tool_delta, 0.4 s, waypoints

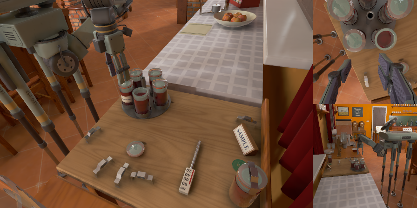R -157 320 536, 0 100 0, 72 0 -70, 54. Base. Camera 504, -5 66 75, 100 7 0

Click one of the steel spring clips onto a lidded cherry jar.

R404569508501499495481 B500500500
